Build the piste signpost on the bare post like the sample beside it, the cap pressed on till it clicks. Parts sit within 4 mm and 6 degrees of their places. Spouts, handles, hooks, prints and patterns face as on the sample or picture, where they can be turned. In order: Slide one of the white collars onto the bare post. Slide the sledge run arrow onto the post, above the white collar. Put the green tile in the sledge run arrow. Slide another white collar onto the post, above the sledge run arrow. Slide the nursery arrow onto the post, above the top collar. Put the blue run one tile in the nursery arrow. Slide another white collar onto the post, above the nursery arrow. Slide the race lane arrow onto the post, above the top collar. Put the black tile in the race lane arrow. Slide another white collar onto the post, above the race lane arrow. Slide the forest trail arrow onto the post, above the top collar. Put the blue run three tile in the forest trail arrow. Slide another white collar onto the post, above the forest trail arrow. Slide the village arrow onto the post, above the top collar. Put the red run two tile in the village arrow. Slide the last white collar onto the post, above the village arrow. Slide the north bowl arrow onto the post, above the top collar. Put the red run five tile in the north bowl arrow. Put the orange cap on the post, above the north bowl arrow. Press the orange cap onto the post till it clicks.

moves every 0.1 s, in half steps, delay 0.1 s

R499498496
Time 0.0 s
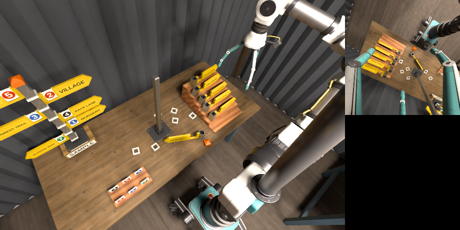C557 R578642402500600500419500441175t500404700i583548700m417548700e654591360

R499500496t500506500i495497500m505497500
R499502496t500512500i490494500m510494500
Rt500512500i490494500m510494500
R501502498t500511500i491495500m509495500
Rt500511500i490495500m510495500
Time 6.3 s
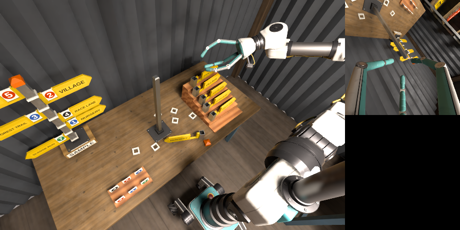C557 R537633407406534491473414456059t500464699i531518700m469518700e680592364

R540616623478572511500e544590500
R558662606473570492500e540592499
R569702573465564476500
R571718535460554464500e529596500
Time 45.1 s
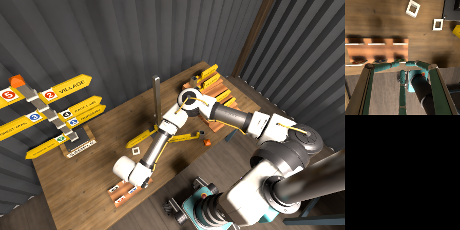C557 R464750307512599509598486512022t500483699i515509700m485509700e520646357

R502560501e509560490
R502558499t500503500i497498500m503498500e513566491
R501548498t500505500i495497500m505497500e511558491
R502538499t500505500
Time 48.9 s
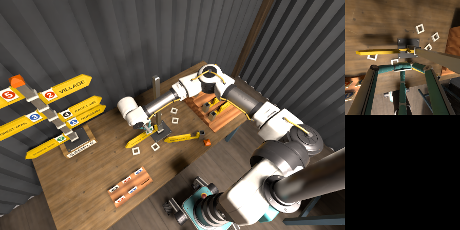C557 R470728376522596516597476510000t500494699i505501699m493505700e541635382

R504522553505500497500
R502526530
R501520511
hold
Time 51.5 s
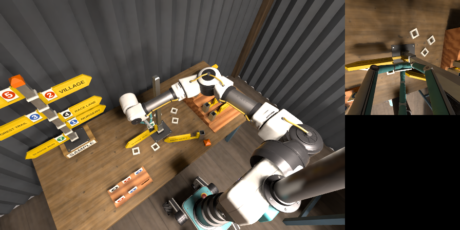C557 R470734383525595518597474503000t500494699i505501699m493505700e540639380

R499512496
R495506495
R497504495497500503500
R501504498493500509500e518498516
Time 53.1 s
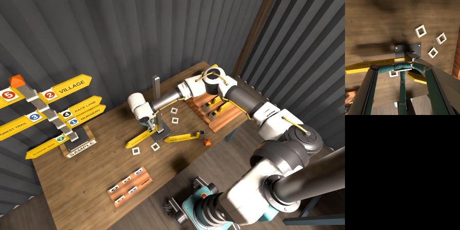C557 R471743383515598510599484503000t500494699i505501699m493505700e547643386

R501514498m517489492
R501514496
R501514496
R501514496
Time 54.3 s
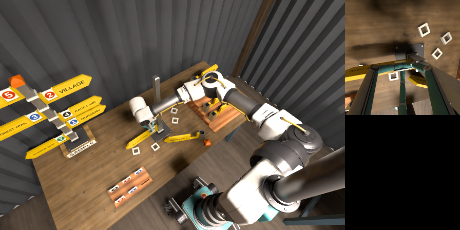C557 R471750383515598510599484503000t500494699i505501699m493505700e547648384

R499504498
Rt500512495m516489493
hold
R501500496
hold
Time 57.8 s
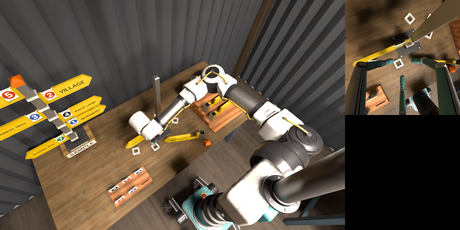C557 R481738365512596525594497466059t500464699i531518699m469518699e552639389

R639528543502546515500
R633532558500546516500
R623536572496548515500
R609538585494548515500
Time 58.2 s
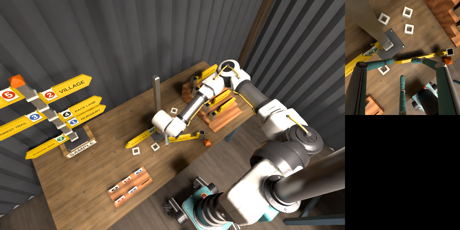C557 R502743372509597523583506444059t500464699i531518699m469518699e574642399

R591540596490548514500e644516526
R575544604490548514500e626512517
R552544610487548515500
R533546611486546513500
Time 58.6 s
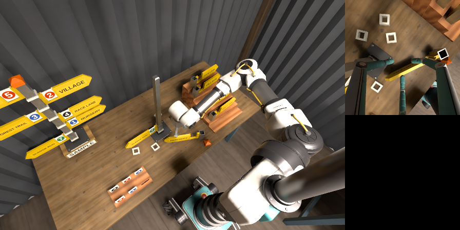C557 R517749387506598516565508425059t500464699i531518699m469518699e595644402

R514544606486542513500
R500542596487536511500
R488542586487532509500
R483544574486526506500
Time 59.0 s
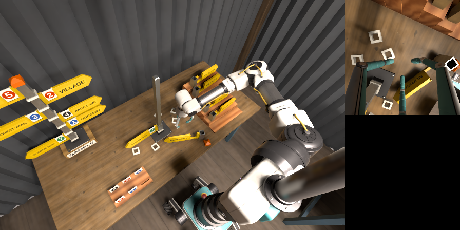C557 R519757402503600507546505411059t500464699i531518699m469518699e601648402

R482540555488518505500
R486534535493510504500
R493522517
R496510505499502502500
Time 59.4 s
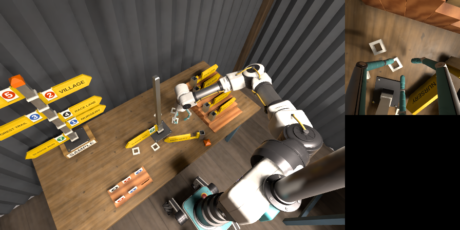C557 R516763411501600500537500407059t500464699i531518699m469518699e599651401

R498502499
hold
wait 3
R501508498
R501520498
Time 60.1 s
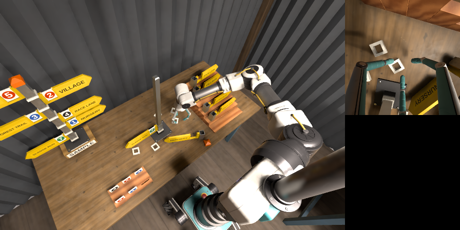C557 R516764412500600500536500407059t500464699i531518699m469518699e598652401

R501534498
R499540498t500502500i498499500m502499500
R499536498t500508500i493496500m507496500
R501528496t500501500i499499500m502499500
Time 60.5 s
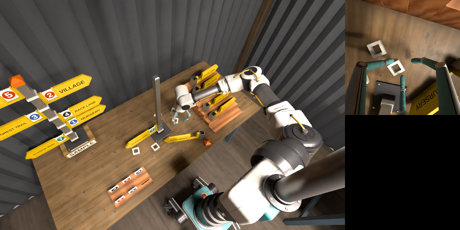C557 R516770412500600500537500407057t500465699i530517699m470517700e597655400

R501516498t500505499i493496498m507496498
Rt500507498i490494497m510493497
Rt500509499i489494498m511493498
Rt500508499
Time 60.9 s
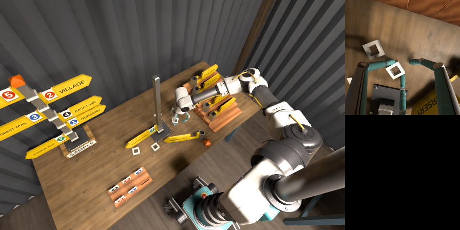C557 R516772412500600500537500407042t500470698i520512697m476516698e596656400

Rm508492498
Rm507491498
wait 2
R501486498
R501468498e505480505
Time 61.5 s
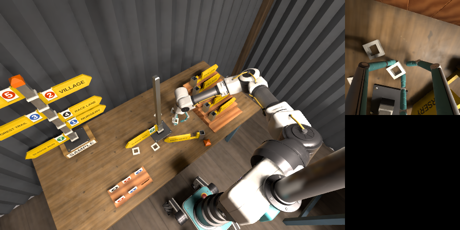C557 R516772411500600500536500407038t500470699i516509697m477516699e597656400

R492436498500504500500m506490498e508464508
R485408500500506500500e507454510
R484384500500510500500e511442511
R485368500500514500500e515436513
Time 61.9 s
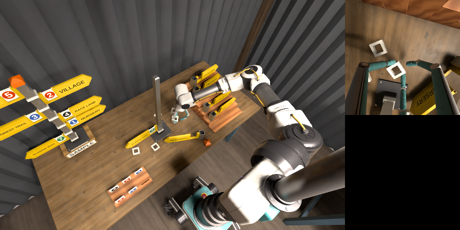C557 R515761412500600500534500406039t500470699i516509697m476516699e598650401

R493358496500518500500e520432512
R498354493500520500500e526432510
R503352490500522500500m506489498e525432507
R503352488498522499500
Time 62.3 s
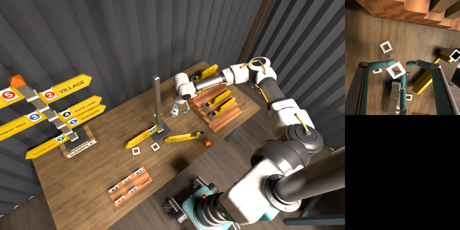C557 R514739411499600500524501403039t500470699i516509697m476516699e602639403

R504352487498522499500
R504354485499522498500
R503354482501522498500
R502354480501524498500e511430497
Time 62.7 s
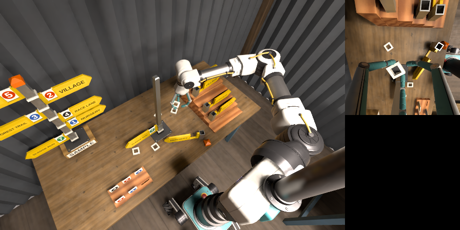C557 R514717410499600500512500401039t500470699i516509697m475515699e605629403

R500354479500524500500
R498352479498522499500
R494354477498522499500
R491354474498522499500
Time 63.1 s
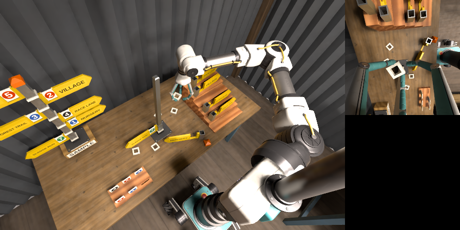C557 R514694407499600500500500400039t500470699i516509697m475515699e606618403

R487356473501522498500e482432489
R483356470501524498500e479428486
R478356469501524498500e471428484
R472358467500524500500e466430482
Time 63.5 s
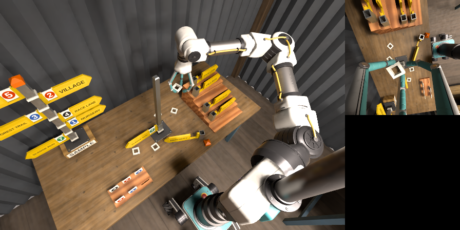C557 R512672403500600500487500401039t500470699i516509697m475515699e603607401

R465360463500522500500e458428478
R459364461500522500500
R449368459500522500500
R440374456500524500500
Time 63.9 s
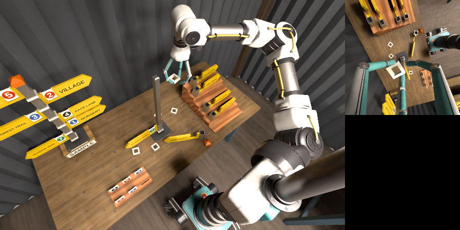C557 R506651398500600500475500403039t500470699i516509697m475515699e596596397

R426386452500522500500
R418402450498520499500e410442458
R415428453500516500500e412452459
R422456459500512500500
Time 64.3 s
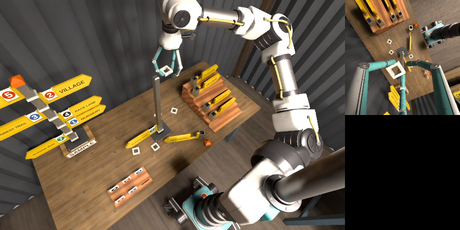C557 R494635391500600500465500407039t500470699i516509697m475515699e582587391

R440484469
R462502479
R480508488
hold
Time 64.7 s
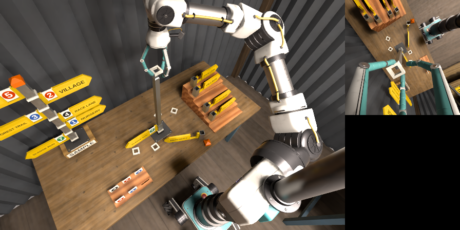C557 R486634387500600500462500408039t500470699i516509697m475515699e575585388

hold
hold
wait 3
R499508496501502498500
R497518495501504496500
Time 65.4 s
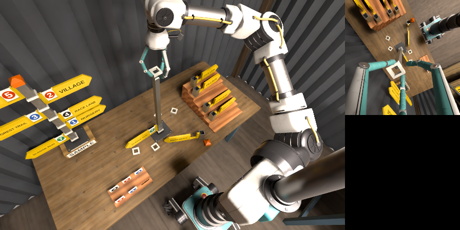C557 R486634387500600500462500408039t500470699i516509697m475515699e575585388

R497528495
R497532495
R499534496502500501500
R501536496503500503500
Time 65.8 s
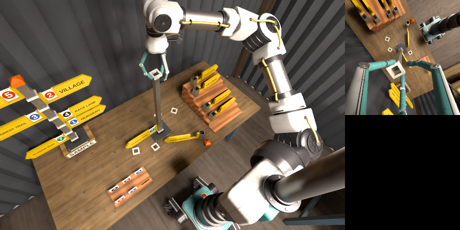C557 R486639387501600500460501408039t500470699i516509697m475515699e574587389

R502546494507500504500e519516514
R502560492510500507500e526520518
R503582490515500513500e537526523
R505604491522500517500
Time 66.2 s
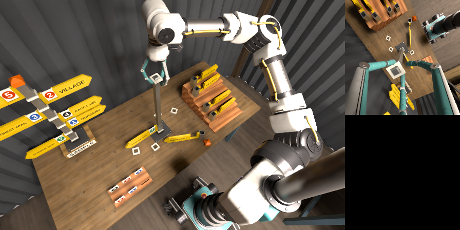C557 R486648387498600505460504408039t500470699i516509697m475515699e578590391

R507622491526500520500
R505630489528500520500
R503634488522500517500
R502634492e516562525
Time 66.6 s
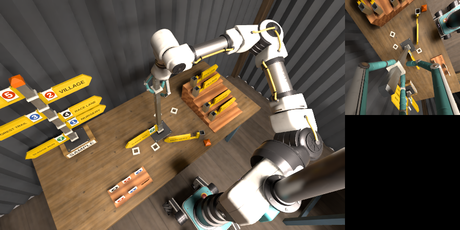C557 R486667387488597519459513410039t500470699i516509697m475516699e583598396

R500634494507498506500e502566521
R499636496e499564518
R499636496
R501636496
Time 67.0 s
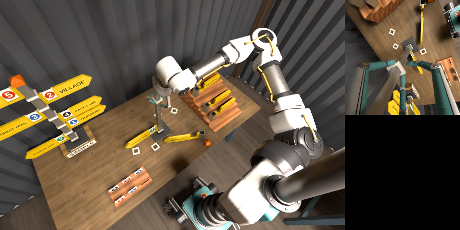C557 R486689387486597522460514410039t500470699i516509697m475515699e583608399

R499634496
R499634496
R499634496e488574507
R501634498
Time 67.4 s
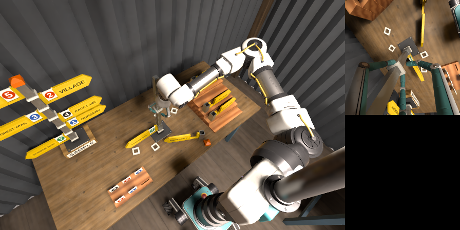C557 R486710387486597522460514410039t500470699i516509697m475515699e581620400

R501634498
R501634496
R501622496
R501608496
